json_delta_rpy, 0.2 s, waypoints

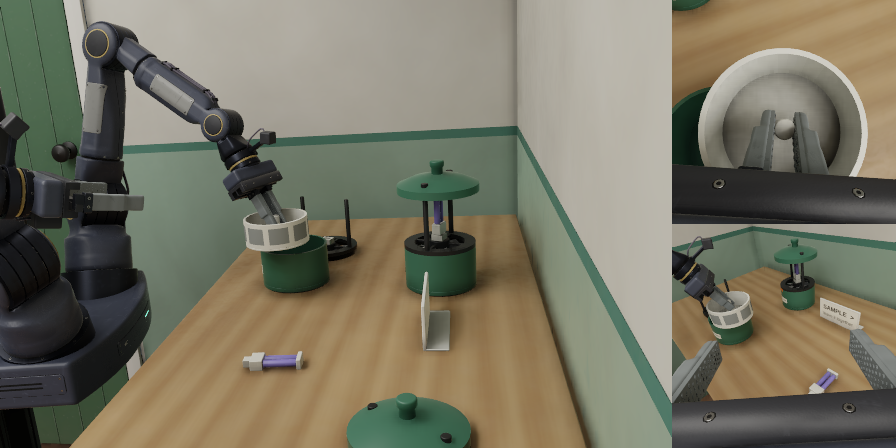R 285 -323 315, 73 64 -24, 66 -75 -2, 110. L 463 61 156, 43 -32 -84, -60 -80 0, 15. Camera 617 -1289 526, -3 96 -27, 100 0 -8

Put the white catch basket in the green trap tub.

{"right": {"position": {"x": -0.4, "y": 0.2, "z": 0.1}, "rotation": {"roll": 0.0, "pitch": 0.0, "yaw": -0.1}}, "left": {"position": {"x": -23.1, "y": 18.4, "z": -0.3}, "rotation": {"roll": 0.1, "pitch": 0.6, "yaw": 2.4}, "grip": 0.00}}
